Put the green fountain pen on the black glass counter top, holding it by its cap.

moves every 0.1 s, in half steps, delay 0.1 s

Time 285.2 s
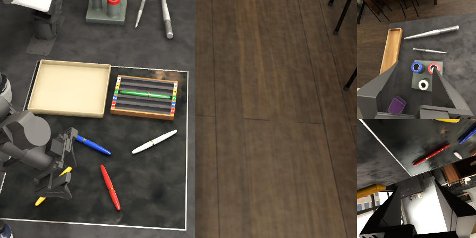C547 R462764445580560507500488599075 L471751638565571527488545411075

hold
R504500514
R514502536498502501500
R526500564497502502500
R537498588497502502500
R541498605497502502500
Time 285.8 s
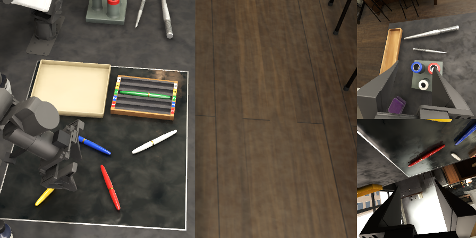C547 R466764456579561505501489599075 L471751638565571527488545411075

R541496615497500502460
R543486618497500499460
R544482620497500499460
R543484618498500501475
R539492616495500503500
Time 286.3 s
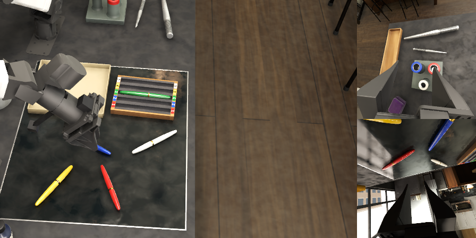C547 R474764480577564503503492600026 L471751638565571527488545411075

R537496610496502505500
R536498611494500506500
R534502609494500506500
R536508608493502504500
R536514608493502504500
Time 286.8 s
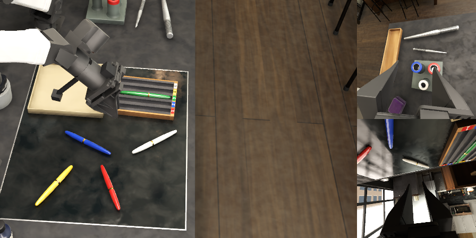C547 R484764508575567500504495600026 L471751638565571527488545411075

R534516609493502504500
R536518608494504506500
R538524607
R540534596493504504500
R539544580493502504500
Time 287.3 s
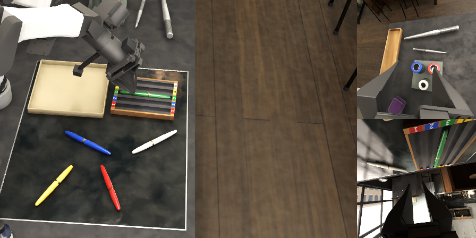C547 R492767531573569498506497600026 L471751638565571527488545411075

R538546557493502504500
R537542530496502505500
R529530514
hold
hold
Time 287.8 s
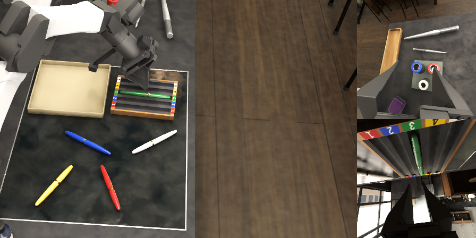C547 R500774541571570496507499600026 L471751638565571527488545411075

R505510497
hold
R510518501498502501500
R517534511503502501500
R522552512
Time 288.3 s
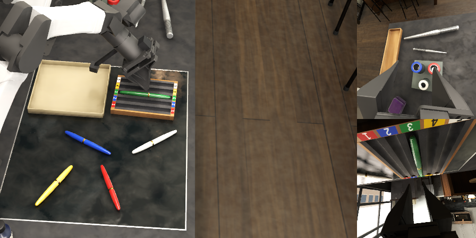C547 R501776541571570496507499600026 L471751638565571527488545411075

R521564503506500501500
R516562494
R511554491502500503500
R507540496501500502500
R501532494
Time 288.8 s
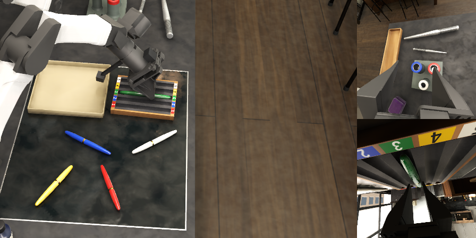C547 R505784543572569499507494600026 L471751638565571527488545411075

R496532491496500505484
hold
R494534487
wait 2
R496512491496500505497
R500480493499500503500
R499450488
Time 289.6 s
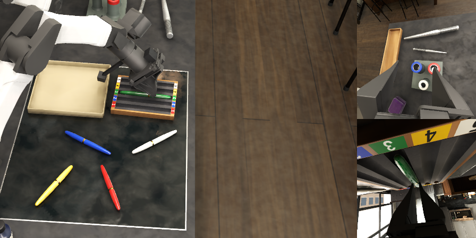C547 R505784543573568499507493599012 L471751638565571527488545411075

R497424481501500502500
R497420481
hold
hold
hold
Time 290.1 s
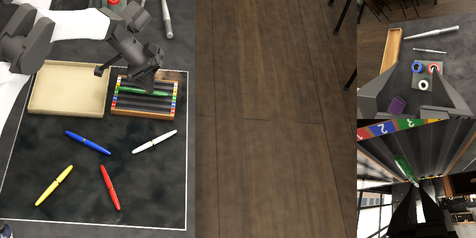C547 R504777540571571498508495600012 L471751638565571527488545411075

R506470498
R494474473504498495500
R479480444504494495500
R466486417504492495500
R462490407505492497500
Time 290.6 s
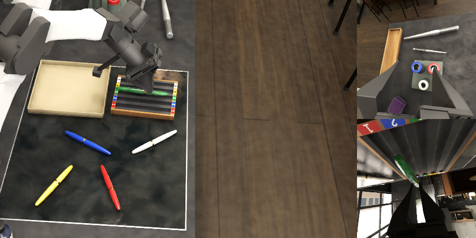C547 R502775536572570499507494600012 L471751638565571527488545411075

R462502407505490497500
R462520415503490498500
R471538438503492498500
R482546462503494498500
R493546483502496499500
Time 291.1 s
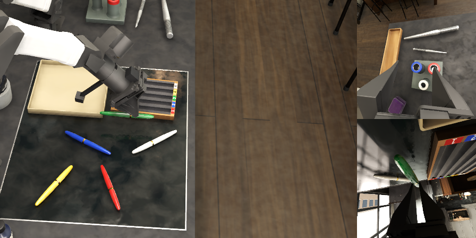C547 R494779516573569505500493600012 L471751638565571527488545411075

R498542494500498500500
R502536499
R498536497498498501500
hold
hold
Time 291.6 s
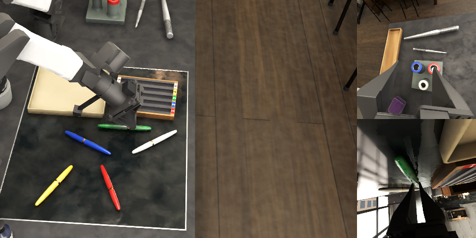C547 R493786514573568507499491600012 L471751638565571527488545411075

hold
R493524493496500505524
hold
hold
R493518493
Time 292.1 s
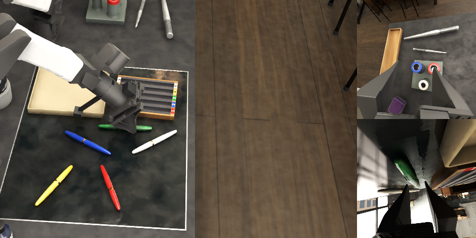C547 R493787514574567507499491600036 L471751638565571527488545411075

R494510494
R497474499502498499500
R500430507503498493500
R491392508506500491500
R479372509
R460372508
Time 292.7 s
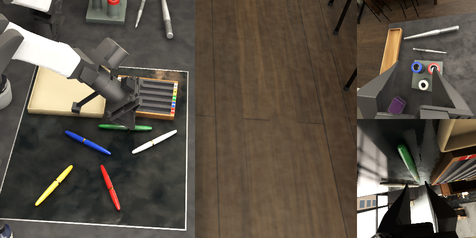C547 R492780514574567507498491600036 L471751638565571527488545411075

R448382506504500495539
R448406501
R456428496
R473456496
R487472499
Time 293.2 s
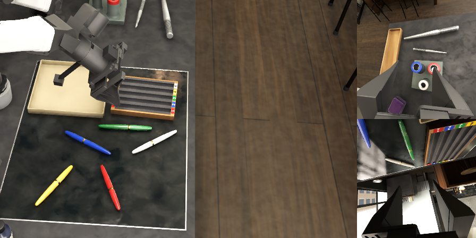C547 R482758515575566509497490599075 L471751638565571527488545411075

hold
hold
R501482502
hold
hold
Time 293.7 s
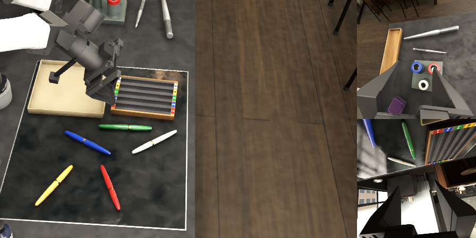C547 R480757515575566508497490599075 L471751638565571527488545411075

hold
hold
hold
hold
hold
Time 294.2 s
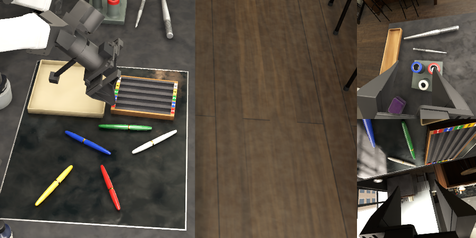C547 R480757515575566508497490599075 L471751638565571527488545411075

done
